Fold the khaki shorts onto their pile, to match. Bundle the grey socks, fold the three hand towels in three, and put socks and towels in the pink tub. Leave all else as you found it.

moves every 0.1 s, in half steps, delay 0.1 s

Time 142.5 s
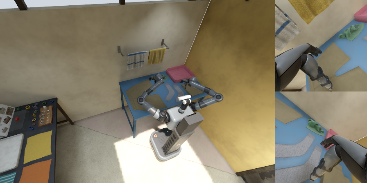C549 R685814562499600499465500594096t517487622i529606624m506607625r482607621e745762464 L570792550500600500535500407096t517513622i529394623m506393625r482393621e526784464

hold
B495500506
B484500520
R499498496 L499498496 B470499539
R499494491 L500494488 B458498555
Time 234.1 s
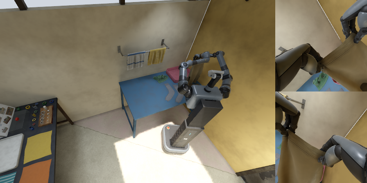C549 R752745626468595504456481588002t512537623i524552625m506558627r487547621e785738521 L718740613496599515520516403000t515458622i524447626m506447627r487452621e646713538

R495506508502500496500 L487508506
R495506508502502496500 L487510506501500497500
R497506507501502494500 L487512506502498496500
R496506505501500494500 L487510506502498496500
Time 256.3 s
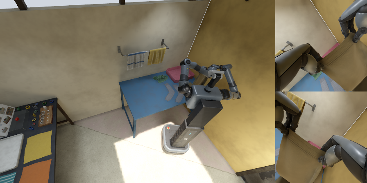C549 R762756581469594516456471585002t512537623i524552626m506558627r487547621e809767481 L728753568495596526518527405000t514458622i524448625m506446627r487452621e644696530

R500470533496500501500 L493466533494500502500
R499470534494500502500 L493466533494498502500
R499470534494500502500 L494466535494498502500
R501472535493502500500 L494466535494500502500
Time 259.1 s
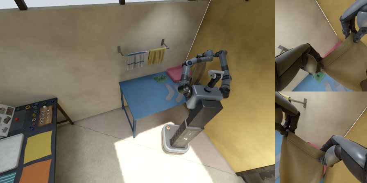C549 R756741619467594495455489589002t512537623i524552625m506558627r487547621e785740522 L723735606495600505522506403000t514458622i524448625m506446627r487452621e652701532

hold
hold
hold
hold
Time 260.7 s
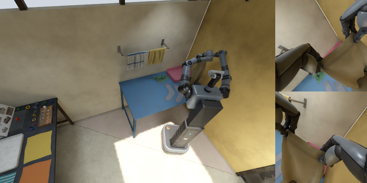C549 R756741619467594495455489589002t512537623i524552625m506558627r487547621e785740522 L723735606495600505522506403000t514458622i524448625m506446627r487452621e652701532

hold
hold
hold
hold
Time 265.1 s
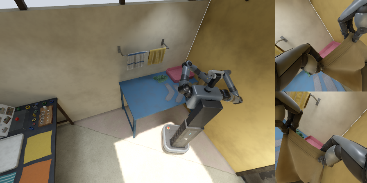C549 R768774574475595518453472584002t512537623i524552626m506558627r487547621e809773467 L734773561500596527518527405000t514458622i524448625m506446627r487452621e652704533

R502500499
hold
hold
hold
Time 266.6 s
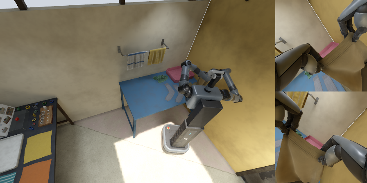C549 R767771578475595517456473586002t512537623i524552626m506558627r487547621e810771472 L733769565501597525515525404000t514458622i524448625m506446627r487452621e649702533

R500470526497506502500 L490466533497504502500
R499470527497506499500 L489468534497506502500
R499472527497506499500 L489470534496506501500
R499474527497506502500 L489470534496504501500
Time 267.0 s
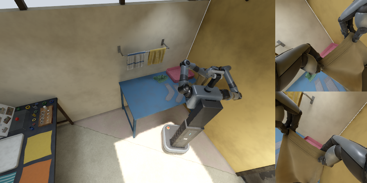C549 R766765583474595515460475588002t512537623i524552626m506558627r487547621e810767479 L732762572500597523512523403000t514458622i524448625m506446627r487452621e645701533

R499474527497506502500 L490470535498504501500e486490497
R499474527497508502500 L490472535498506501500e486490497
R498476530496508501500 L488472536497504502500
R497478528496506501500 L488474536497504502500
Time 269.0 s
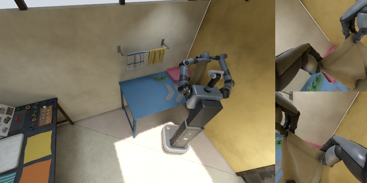C549 R760747614470595505477488597002t512537623i524552625m506558627r487547621e795750512 L724742609500600508499508400000t514458622i524448625m506446627r487452621e644702534

hold
R502498499
hold
L494496499
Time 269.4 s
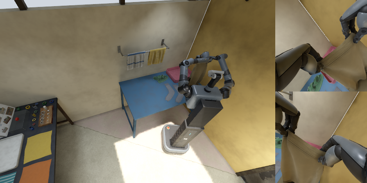C549 R760747614470595505477488597002t512537623i524552625m506558627r487547621e795750512 L724742609500600508499508400000t514458622i524448625m506446627r487452621e644702534

hold
hold
hold
hold
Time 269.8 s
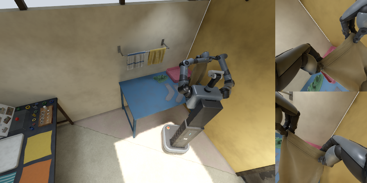C549 R760747614470595505477488597002t512537623i524552625m506558627r487547621e795750512 L724742609500600508499508400000t514458622i524448625m506446627r487452621e644702534

hold
hold
hold
hold
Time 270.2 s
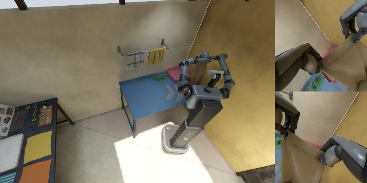C549 R760747614470595505477488597002t512537623i524552625m506558627r487547621e795750512 L724742609500600508499508400000t514458622i524448625m506446627r487452621e644702534

hold
hold
hold
hold
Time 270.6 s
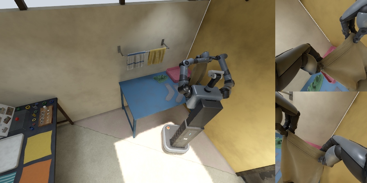C549 R760747614470595505477488597002t512537623i524552625m506558627r487547621e795750512 L724742609500600508499508400000t514458622i524448625m506446627r487452621e644702534

hold
hold
hold
hold
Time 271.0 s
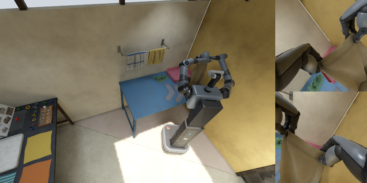C549 R760747614470595505477488597002t512537623i524552625m506558627r487547621e795750512 L724742609500600508499508400000t514458622i524448625m506446627r487452621e644702534

hold
hold
hold
hold
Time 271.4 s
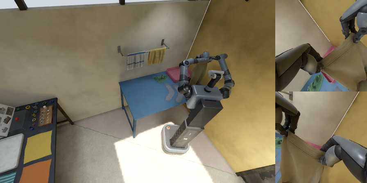C549 R760747614470595505477488597002t512537623i524552625m506558627r487547621e795750512 L724742609500600508499508400000t514458622i524448625m506446627r487452621e644702534

hold
hold
R503494501 L494492502
R499488503 L493486504
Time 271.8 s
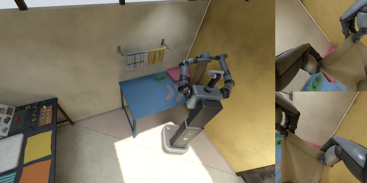C549 R760747614470595505477488597002t512537623i524552625m506558627r487547621e795750512 L724742609500600508499508400000t514458622i524448625m506446627r487452621e644702534

R497484507 L489482509
R494484509 L488480510
R493484512 L487482513
R493488512 L485484514
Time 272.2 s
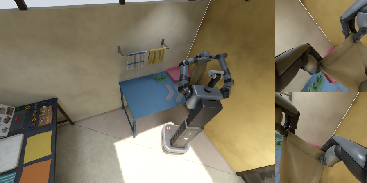C549 R758744616470595505477488597002t512537623i524552625m506558627r487547621e793748514 L723739611500600508499508400000t514458622i524448625m506446627r487452621e644702534

R494490513502500499500 L487490516
R495494515 L487494516503500501500
R494496516503502498500 L487498516504500499500
R494498516505502497500 L486500519504500499500
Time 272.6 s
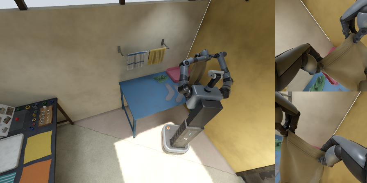C549 R757742619470595505477487597002t512537623i524552625m506558627r487547621e790746517 L721738614500600509498509400000t514458622i524448625m506446627r487452621e645702534

R496498512 L487500516503500498500
R498498508 L490498511503500498500
R501498504502500499500
L494498502
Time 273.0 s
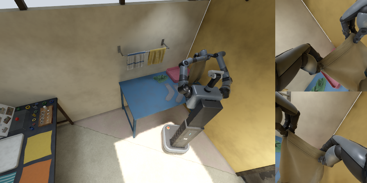C549 R755742623471595508478486596002t512537623i524552625m506558627r487547621e788745519 L719738617501599512498512401000t514458622i524448625m506446627r487452621e644703534

hold
hold
hold
hold
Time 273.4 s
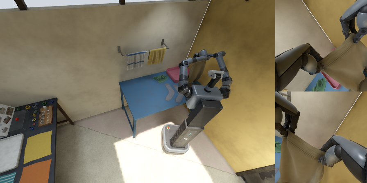C549 R755742623471595508477485596002t512537623i524552625m506558627r487547621e788745519 L719738618501599512498512401000t514458622i524448625m506446627r487452621e643704534

hold
hold
hold
hold
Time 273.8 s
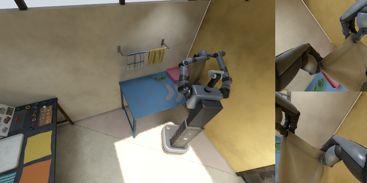C549 R755742623471595508477485596002t512537623i524552625m506558627r487547621e788745519 L719738618501599512498512401000t514458622i524448625m506446627r487452621e643704534

hold
hold
hold
hold
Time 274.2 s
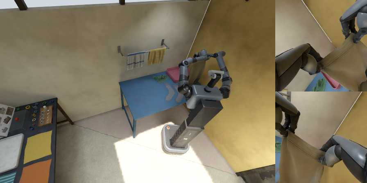C549 R755742623471595508477485596002t512537623i524552625m506558627r487547621e788745519 L719738618501599512498512401000t514458622i524448625m506446627r487452621e643704534

hold
hold
hold
hold
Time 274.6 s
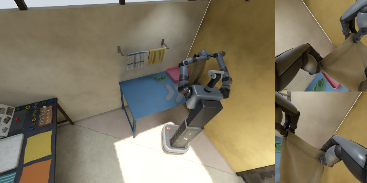C549 R755742623471595508477485596002t512537623i524552625m506558627r487547621e788745519 L719738618501599512498512401000t514458622i524448625m506446627r487452621e643704534

hold
hold
hold
hold
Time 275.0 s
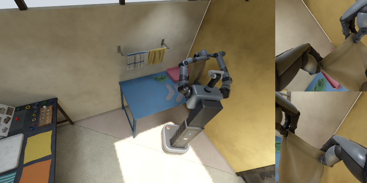C549 R755742623471595508477485596002t512537623i524552625m506558627r487547621e788745519 L719738618501599512498512401000t514458622i524448625m506446627r487452621e643704534

hold
hold
hold
hold
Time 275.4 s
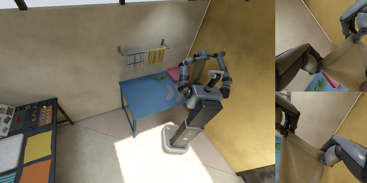C549 R755742623471595508477485596002t512537623i524552625m506558627r487547621e788745519 L719738618501599512498512401000t514458622i524448625m506446627r487452621e643704534

R503506493 L497504495
R505512490 L498510489
R506518484500498500500 L498516482500498500500
R506520480 L499518477500496500500e486492497
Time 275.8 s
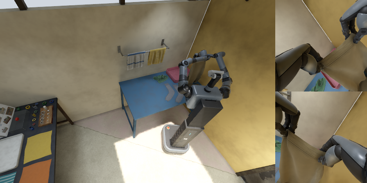C549 R755744622472596508477485596002t512537623i524552625m506558627r487547621e789746518 L719740617501599512499512401000t514458622i524448625m506446627r487452621e643704535

R508514476502498499500 L501516473
R510508472502498499500 L502508470503498501500
R511506469502498499500 L504506466503498501500
R513504468502498499500 L506504465503498501500
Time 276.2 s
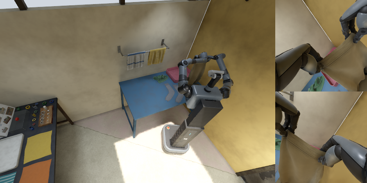C549 R756748618471595509476484596002t512537623i524552625m506558627r487547621e793750514 L721743611501599513501513401000t514458622i524448625m506446627r487452621e640703534

R513502465502496499500 L506504465502498499500
R513502465503496498500 L506504465502498499500
R513504465 L505504463503498501500
R513506465502498499500 L505506463503496501500
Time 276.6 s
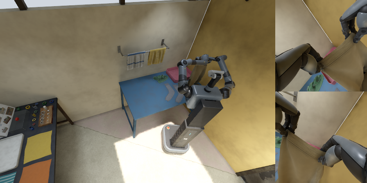C549 R758749611472595510473482595002t512537623i524552625m506558627r487547621e797754508 L723745604501599515502515401000t514458622i524448625m506446627r487452621e639701534

R513508468502498499500 L506506465502496499500e498488494
R511508469503498498500 L505508468502498499500
R511508469503498498500 L503510467503498501500
R511510469502498499500 L503512467504498499500
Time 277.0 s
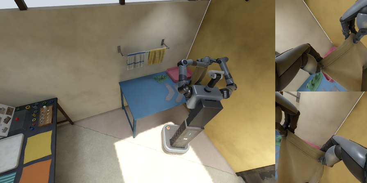C549 R760751605472595512472480594002t512537623i524552625m506558627r487547621e802757502 L725747597502599517504517401000t514458622i524448625m506446627r487452621e638700533

R509512470502496499500 L503512467503498498500
R509512470503496498500 L503514467502496499500
R509512470502498496500 L503516467
R509512470502498496500 L503516467503498501500
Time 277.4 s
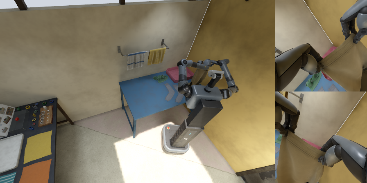C549 R762753598472595514470478593002t512537623i524552625m506558627r487547621e805760496 L727750590503598519507519402000t514458622i524448625m506446627r487452621e638700533

R510512472e516504466 L503514467504498499500
R509514473502498499500 L504516469
R508514471503496498500 L502516470502496499500
R508516471502496496500 L502518470e505496497
